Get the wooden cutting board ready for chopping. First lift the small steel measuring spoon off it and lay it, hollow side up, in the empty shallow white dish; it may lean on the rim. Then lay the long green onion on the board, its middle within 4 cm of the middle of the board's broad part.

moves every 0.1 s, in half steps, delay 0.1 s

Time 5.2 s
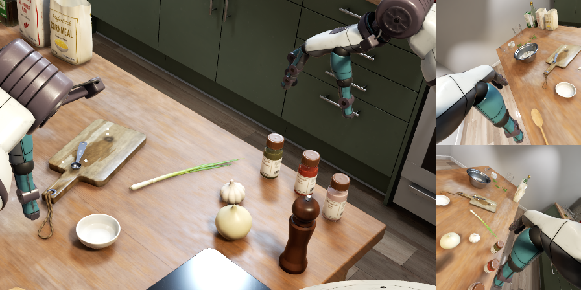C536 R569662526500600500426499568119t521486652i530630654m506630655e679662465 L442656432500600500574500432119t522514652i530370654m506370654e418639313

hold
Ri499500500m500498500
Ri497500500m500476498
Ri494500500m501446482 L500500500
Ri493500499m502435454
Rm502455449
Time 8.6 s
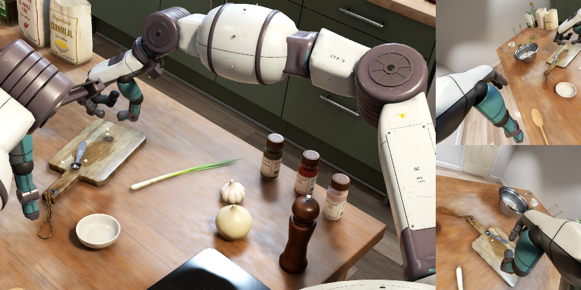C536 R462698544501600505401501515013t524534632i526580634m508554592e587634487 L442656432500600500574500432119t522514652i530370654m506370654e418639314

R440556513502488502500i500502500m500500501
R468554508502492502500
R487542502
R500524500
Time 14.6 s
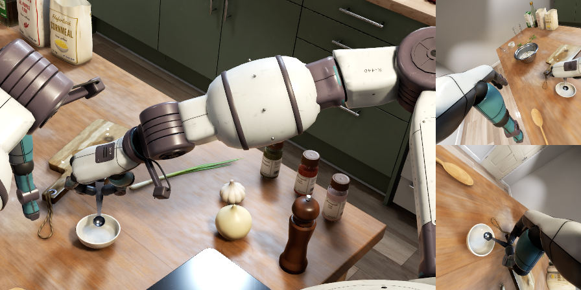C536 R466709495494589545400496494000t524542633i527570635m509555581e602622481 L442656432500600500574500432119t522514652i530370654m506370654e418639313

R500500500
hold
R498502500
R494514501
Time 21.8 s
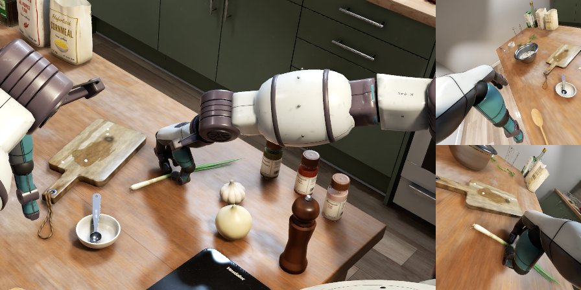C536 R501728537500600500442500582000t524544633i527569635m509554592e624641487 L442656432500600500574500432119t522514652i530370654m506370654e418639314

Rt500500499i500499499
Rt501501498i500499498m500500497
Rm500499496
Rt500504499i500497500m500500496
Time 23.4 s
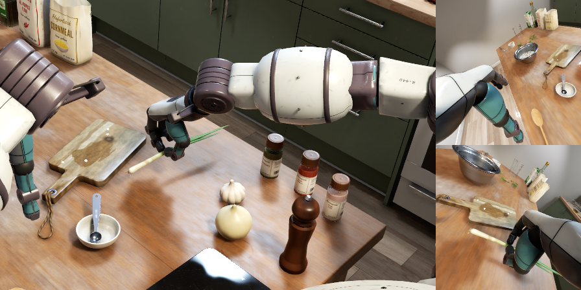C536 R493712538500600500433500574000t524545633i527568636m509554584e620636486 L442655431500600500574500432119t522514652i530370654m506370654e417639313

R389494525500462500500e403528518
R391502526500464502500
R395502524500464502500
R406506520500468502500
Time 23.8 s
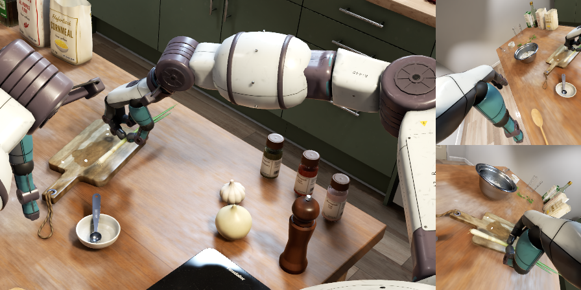C536 R471709543501600500416501554000t524545633i527568636m509554584e599640489 L442656432500600499574500432119t522514652i530370654m506370654e418639314

R421512517500474502500
R447522512502482502500
R470528506502488502500
R489520504502494502500
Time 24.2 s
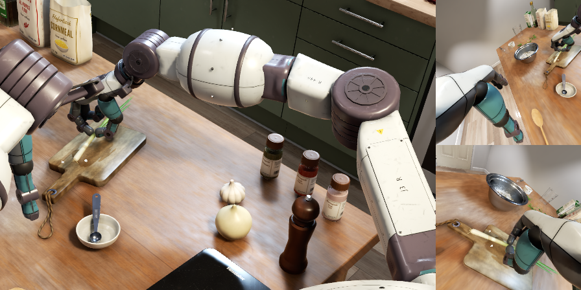C536 R455712546501600499407501537000t524545633i527568636m509554584e582648491 L441656432500600500574500432119t522514652i530370654m506370654e418639314

hold
R500498500
hold
R500504500t502502500i501497498m500501499
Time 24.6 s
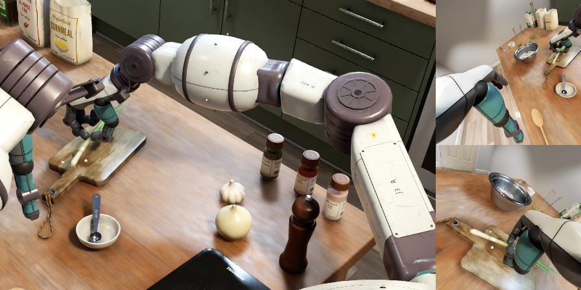C536 R453714547500600500406500534000t524545633i527568636m509554584e580650491 L442656432500600500574500432119t522514652i530370654m506370654e418639314

R500516502
R498528502
R498534502
R498534500
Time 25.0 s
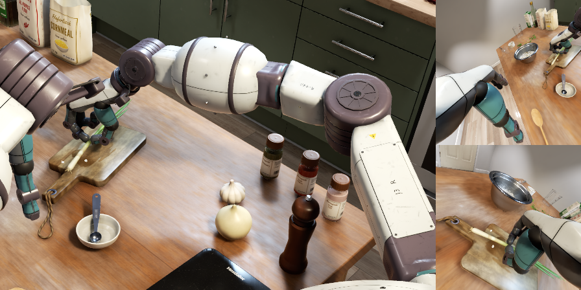C536 R453717547500600500406500534000t525545634i528568636m509555583e580651491 L442656432500600500574500432119t522514652i530370654m506370654e418639314

R498528500
R500518500
hold
R500502500
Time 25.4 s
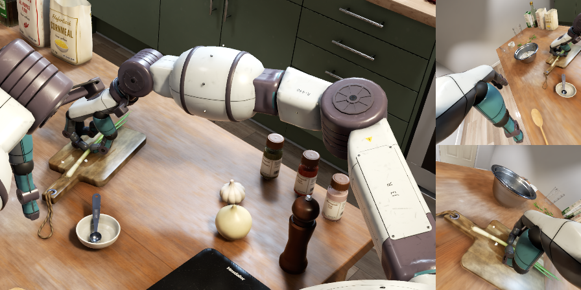C536 R453723547500600500406500534000t525545634i528568636m509555583e579654492 L442656432500600499574500432119t522514652i530370654m506370654e418639314

hold
hold
Rt500502499i500498499
Rt500501500i500499500
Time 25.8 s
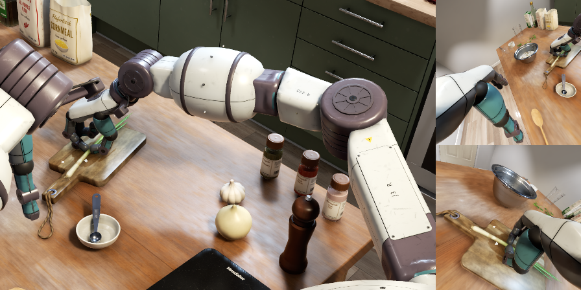C536 R453723547500600500406500534000t525545634i528568636m509555583e579654492 L442656432500600500574500432119t522514652i530370654m506370654e418639314

Rt500499500i500501500
hold
Rt500498500i500501500
Ri500502500
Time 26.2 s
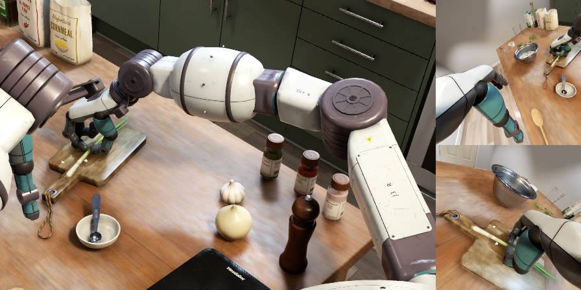C536 R453723547500600500406500534000t525544634i528568636m509555583e579654492 L442656432500600500574500432119t522514652i530370654m506370654e418639314

Rt500496500i499504500
Rt500494500i499508500m500499503
Rt500491500i499510500m500499506
Rt500491501i499510500m500500507
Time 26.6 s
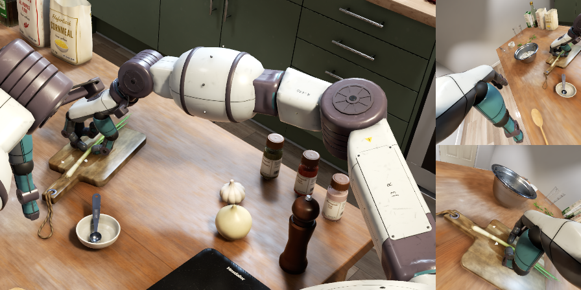C536 R453723547500600500406500534003t525540634i527573636m509555583e579654492 L442656432500600499574500432119t522514652i530370654m506370654e418639314

Rt500495500m500500506
Rt499499499
R500496500m500500502
R500486500
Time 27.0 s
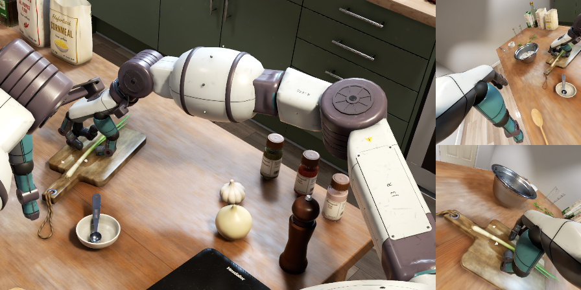C536 R453723547500600500406500534015t525533634i526583636m509554591e579654492 L442656432500600500574500432119t522514652i530370654m506370654e418639314

R500472500m500500501
R502454498
R505442495
R513428486
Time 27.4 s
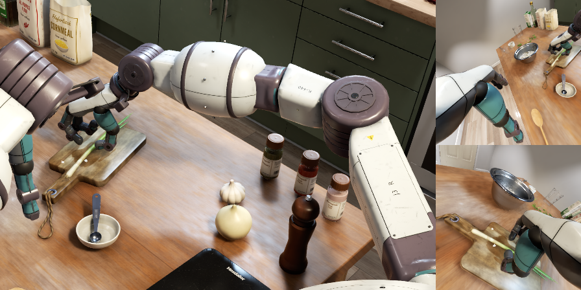C536 R453718547500600500406500534015t524533633i526583636m509554593e580651491 L442656432500600499574499432119t522514652i530370654m506370654e418639314

R519422475
R529416467
R534420462
R534430462
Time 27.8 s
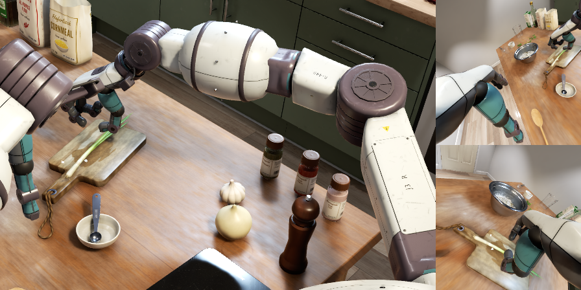C536 R456702543500600500406500534015t524533633i526583636m509554593e586643490 L442656432500600499574499432119t522514652i530370654m506370654e418639314

R529446465
R526458472
R518468479
R510482490
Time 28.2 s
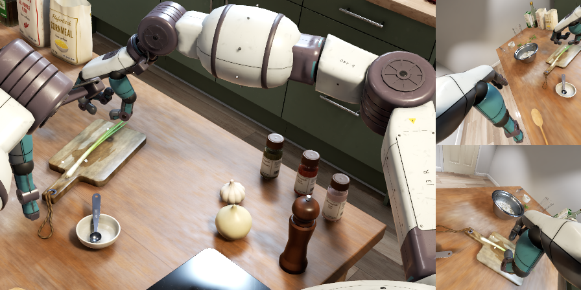C536 R463690535499600501406499534015t524533633i526583636m509554593e595637488 L442656432500600500574499432119t522514652i530370654m506370654e417639314

R503496496
hold
hold
hold
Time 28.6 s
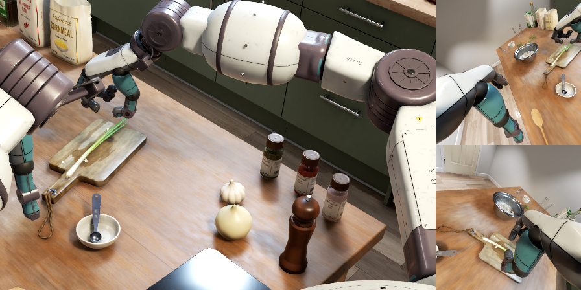C536 R464688534500600500406500534015t524533633i526583636m509554593e596636488 L442656432500600500574500432119t522514652i530370654m506370654e418639314

hold
hold
hold
hold
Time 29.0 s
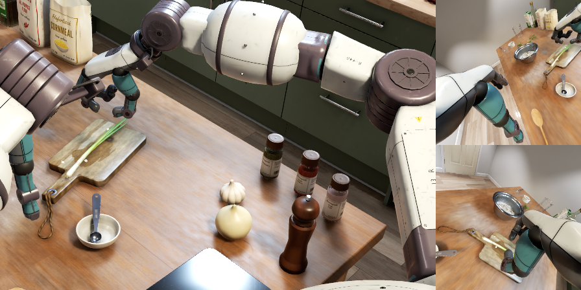C536 R464688534500600500406500534015t524533633i526583636m509554593e596636488 L442656432500600500574500432119t522514652i530370654m506370654e418639314

hold
hold
hold
hold
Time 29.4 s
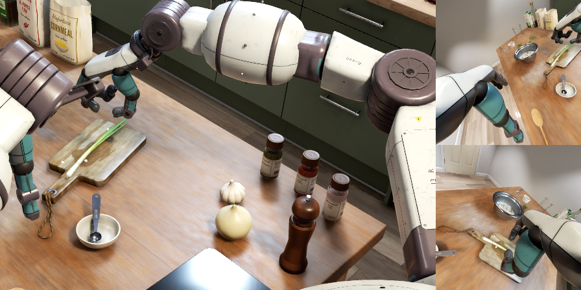C536 R464688534500600500406500534015t524533633i526583636m509554593e596636488 L442656432500600500574500432119t522514652i530370654m506370654e418639314

hold
hold
hold
hold
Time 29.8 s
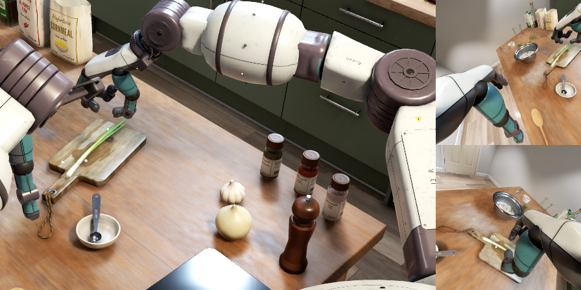C536 R464688534500600500406500534015t524533633i526583636m509554593e596636488 L442656432500600500574500432119t522514652i530370654m506370654e418639314

hold
hold
hold
hold
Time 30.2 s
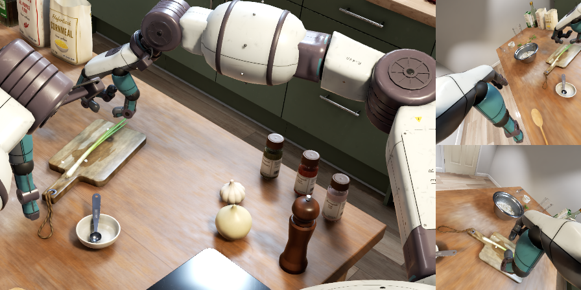C536 R464688534500600500406500534015t524533633i526583636m509554593e596636488 L442656432500600500574500432119t522514652i530370654m506370654e418639314

hold
hold
hold
hold
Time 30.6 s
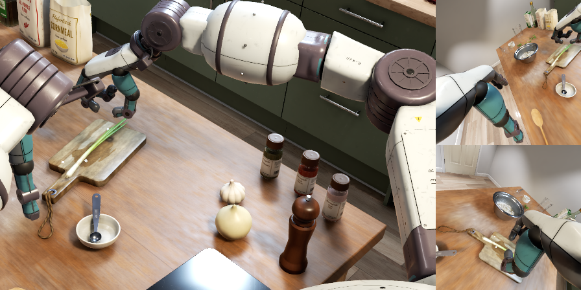C536 R464688534500600500406500534015t524533633i526583636m509554593e596636488 L442656432500600500574500432119t522514652i530370654m506370654e418639314

hold
hold
hold
hold
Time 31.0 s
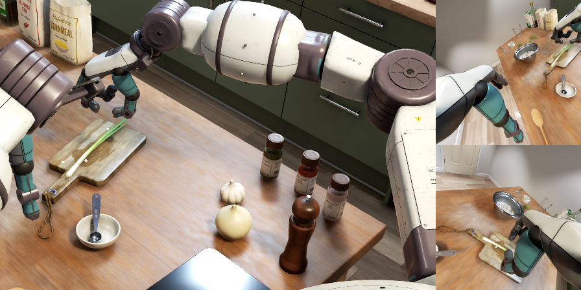C536 R464688534500600500406500534015t524533633i526583636m509554593e596636488 L442656432500600500574500432119t522514652i530370654m506370654e418639314

done
